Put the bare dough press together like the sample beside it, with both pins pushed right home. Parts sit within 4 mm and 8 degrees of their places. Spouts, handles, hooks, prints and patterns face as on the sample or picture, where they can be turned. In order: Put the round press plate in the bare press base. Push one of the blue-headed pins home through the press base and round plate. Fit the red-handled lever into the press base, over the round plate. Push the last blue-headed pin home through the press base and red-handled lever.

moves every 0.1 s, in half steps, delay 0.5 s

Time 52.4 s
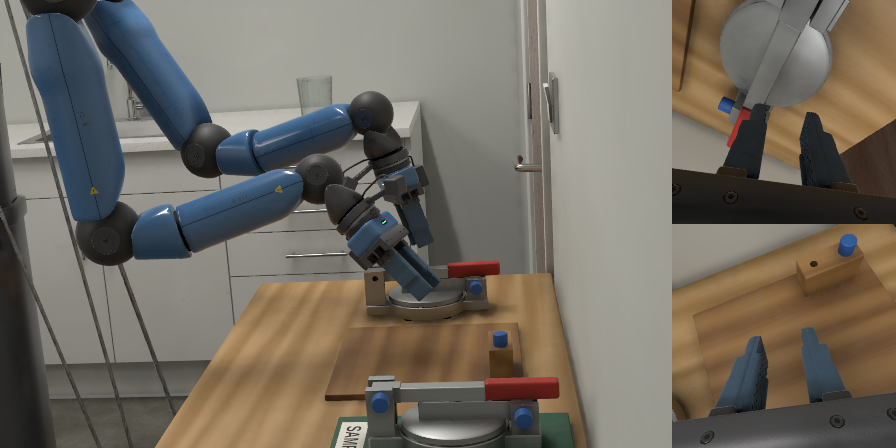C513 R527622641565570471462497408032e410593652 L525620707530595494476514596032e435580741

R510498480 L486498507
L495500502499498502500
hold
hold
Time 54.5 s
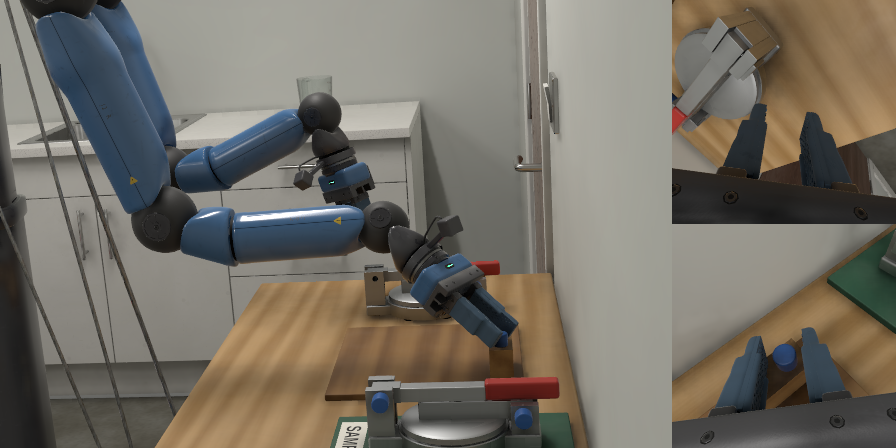C513 R548629609565557449438500421032e431589648 L505621719528595488448526582032e416590750

hold
R500488500 L500500500487456506468
R500474500 L500500500474414511500
R500458500 L500498500470400512500
R500446500 L499498502470398512500
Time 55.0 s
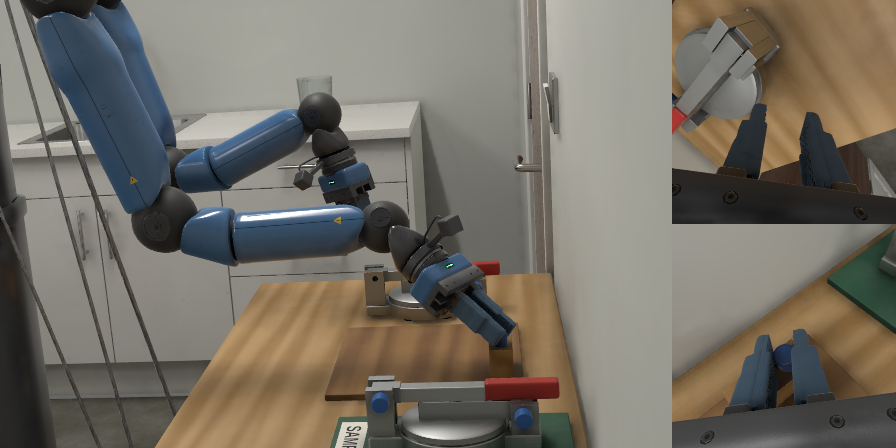C513 R548629610565557449438500421018e431589648 L505621719528595488448526582032e416590750

R500440500 L497500501469398513500
R499442502502502501500 L498500499471404512500
R499464504512504503500 L500502500480436507500
R497488507525504503500 L502504501487470501500
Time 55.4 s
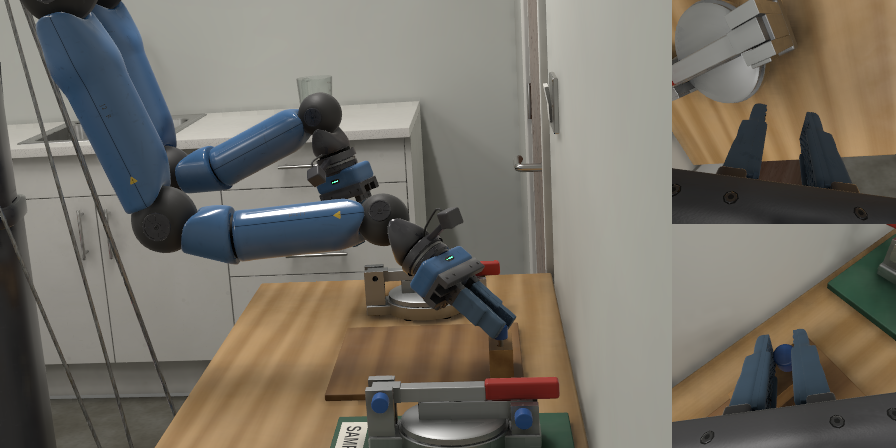C513 R548625609565557450438500421018e430589648 L505621719528595488419531550032e416590750

R494498510533506504500 L501508503487482499500
R489502517535506505500 L499510502484480498500
R483504526534506507500 L499512502482476497500
R479506532534506507500 L500512500480474496500
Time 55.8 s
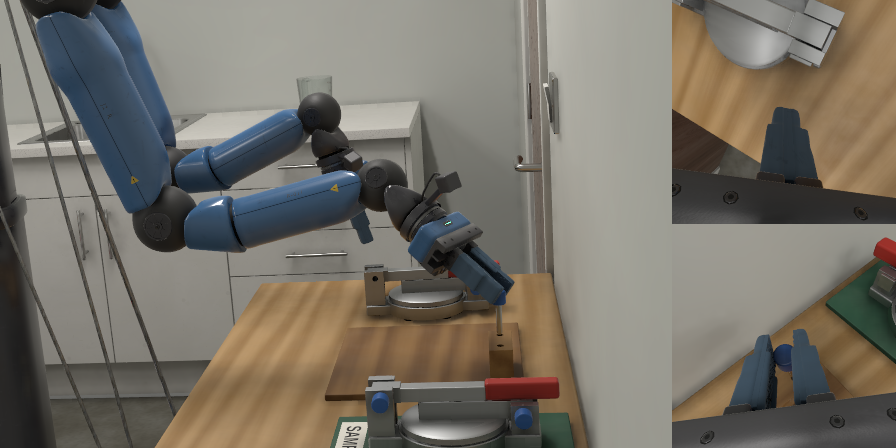C513 R548613610564558450438502422018e431588648 L505621719529595488406525477000e416590750

R477508536535506505500 L503514499479474498500
R474510539535506505500 L503514499479472498500
R472512545534506507500 L503512497479472498500
R468512548534508507500 L501512496479474498500
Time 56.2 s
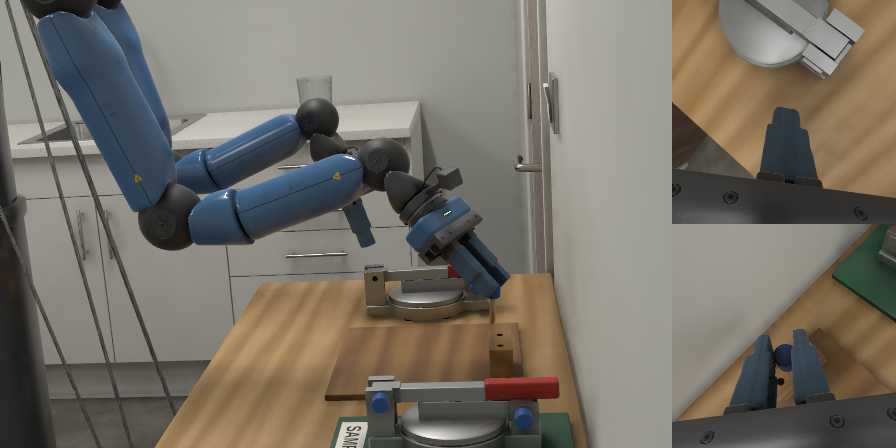C513 R546613613560571463434518427018e433587647 L505623719532593482412522459000e413590752

R465514551534508507500 L501512496482474497500
R463514554534506507500 L502512494482474497500
R462516558536506506500 L503510493479474498500
R461516560535506505500 L502508490481476499500
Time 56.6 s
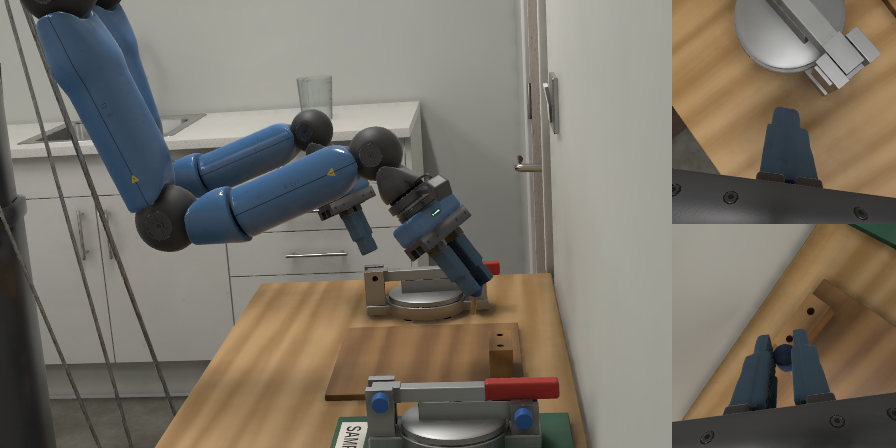C513 R541615621555581481430533437018e432588646 L505626719538589475423515438000e409591754

R459518561534506507500 L500512483488484497500
R458518563534508507500 L499514476494492498500
R458520563534508507500 L498514478
R458520563534506507500 L498510482
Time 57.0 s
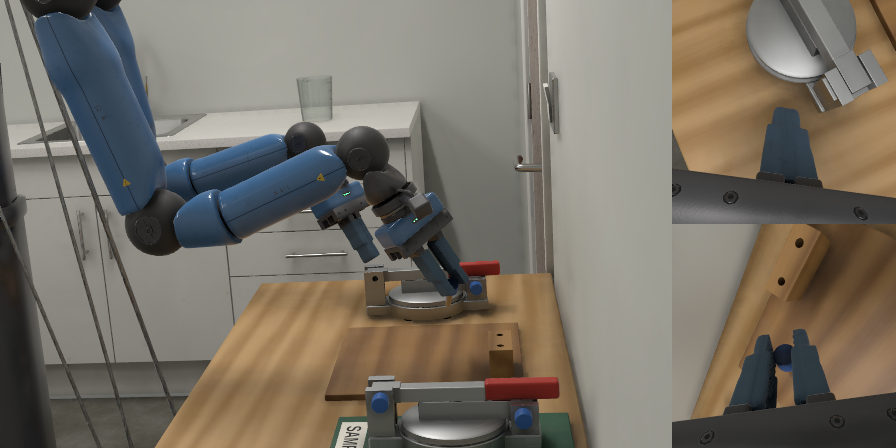C513 R533618633550586499425544451018e428589647 L506629718545585470437506422000e404592755

R458520563535506505500 L500506489
R458518563535508505500
R458518563534508507500
R460518562534508507500
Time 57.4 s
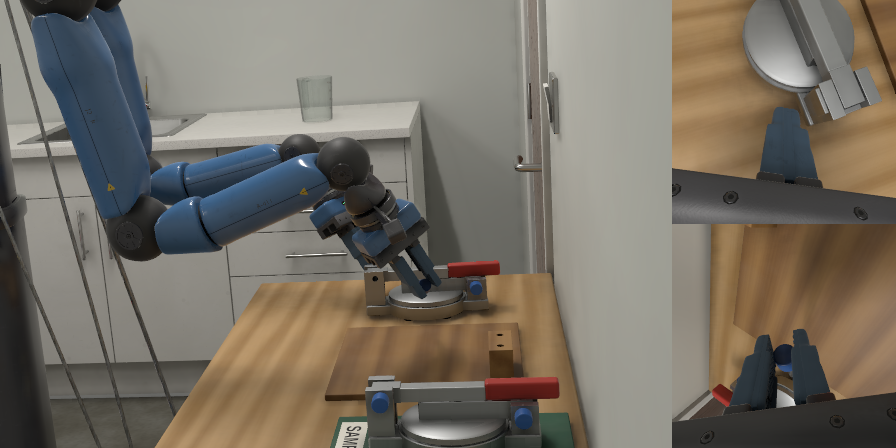C513 R524622647547586519420551468018e421591648 L506631714549582469446500416000e402593756

R463520561532508506500
R466522558530506506500
R479520548520504504500
R493514534508502501500
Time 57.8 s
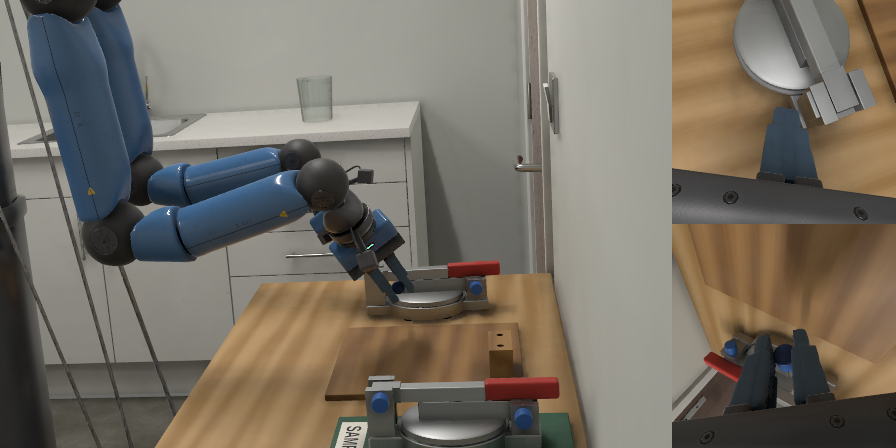C513 R515626661545581539416553486018e412593650 L506633712549582469446500416000e402593755

R500508517
R500502504
hold
hold
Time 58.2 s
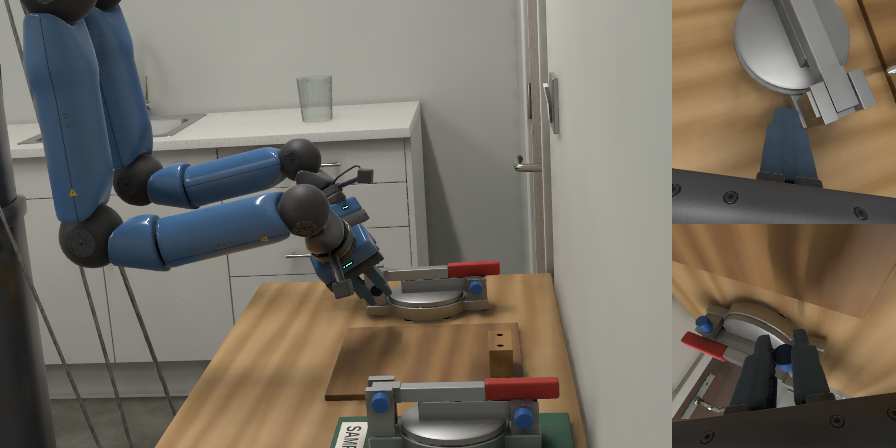C513 R507631674543572554413550503018e403593651 L506633712549582469446500416000e402593755

R500496504 L499498497
R502494512500502500500 L500498496
R502496518 L500498496
R500498522 L498498495
R502500529 L498498493
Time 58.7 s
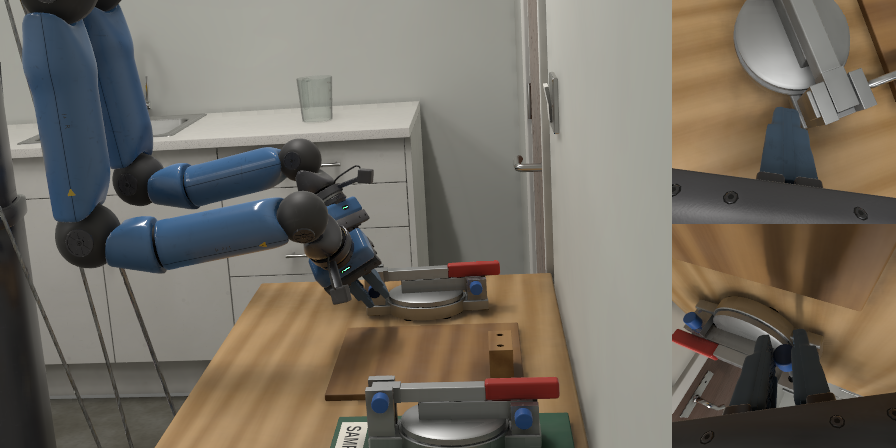C513 R507633677544571555413550504018e401593651 L506633712549582469446500416000e402593755

R501500535 L498498493
R503500540 L500498496
R504500545 L500498496499502502500
R502500544
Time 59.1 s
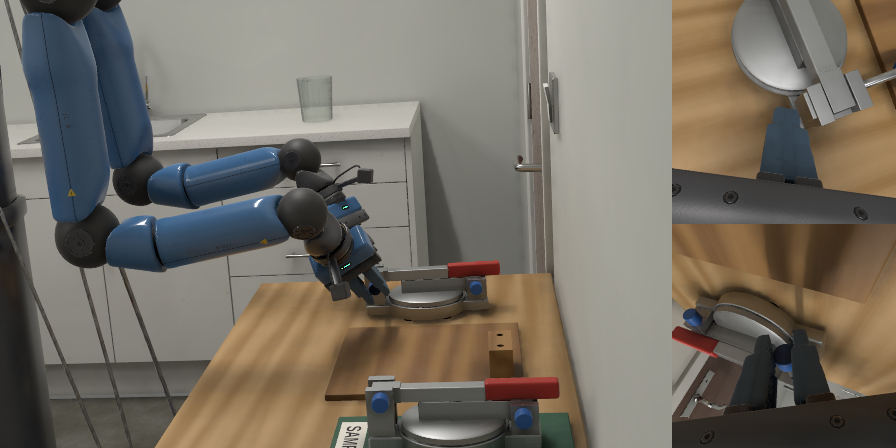C513 R507632679544571554413550505018e401593651 L506632711549582469446500416000e402593755

R503500536
R502500522
hold
R501498513
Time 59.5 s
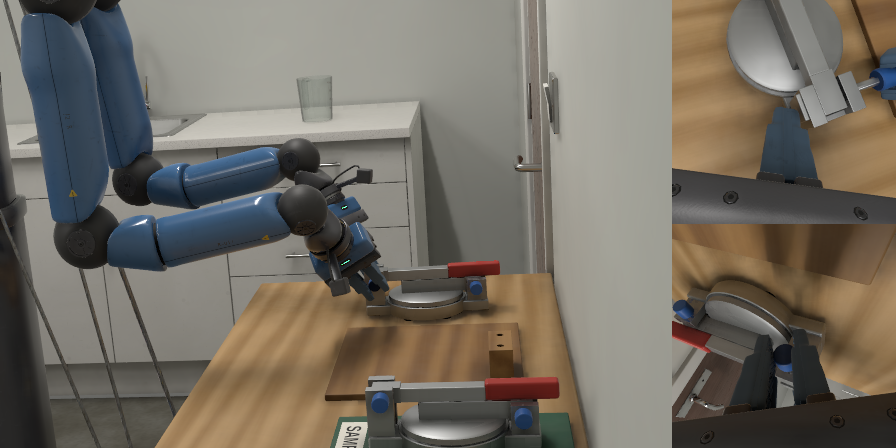C513 R507632685544572554413550505018e401593651 L506632710549582469446501416000e402593755

hold
R501498513503498499514
R502498507 L500498500
R501498503 L500498504
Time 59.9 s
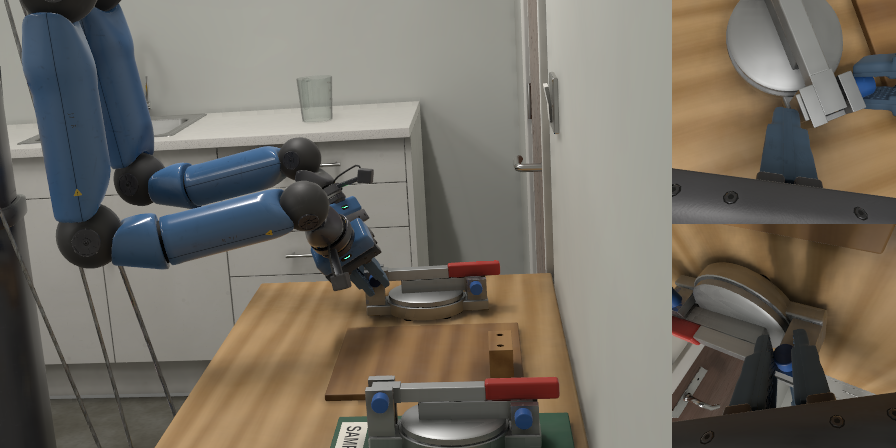C513 R507632690544572553413550505018e402593651 L506632710548582469446500416000e403592755

R500500500 L500494515
L500492522
L501494513
hold
L500498500
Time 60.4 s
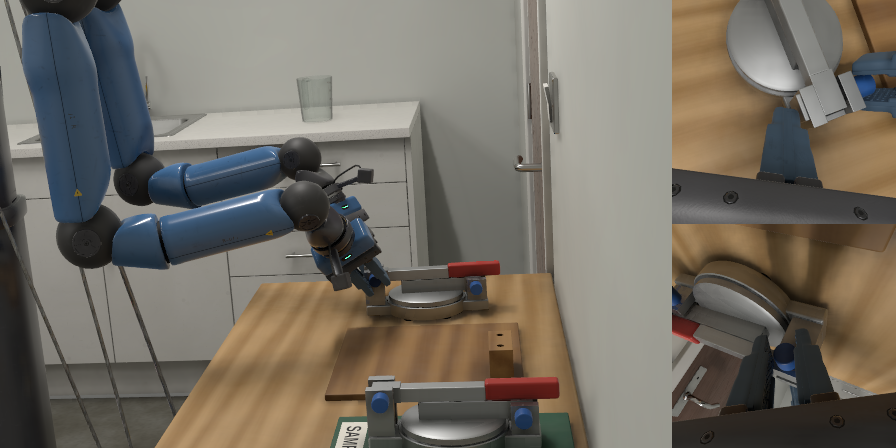C513 R507632691544572554413550505029e402593651 L506632710548582469446500416000e403592755

hold
R498498499 L499498502500500500532
R494490493 L494490509
R489478485 L487480516
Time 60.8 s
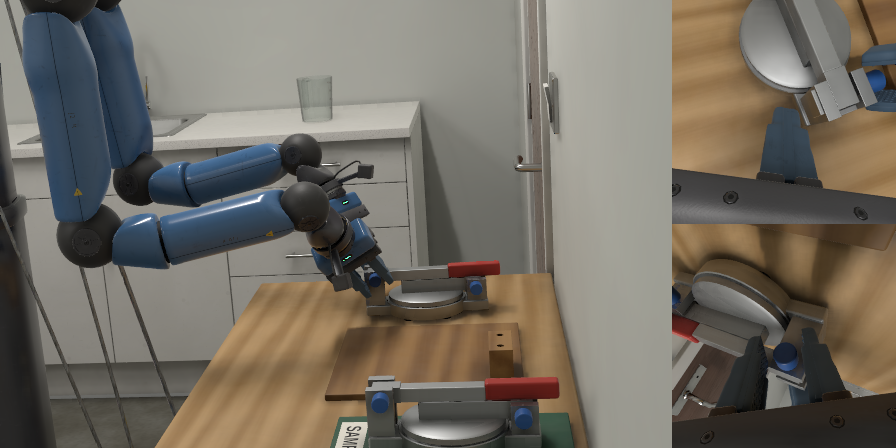C513 R507632691544571555414550505032e402593651 L506631713548582469445500416000e402593755

R483460478 L481470525
R478444474 L477460532
R481434477 L476456533
R485430483 L476460533
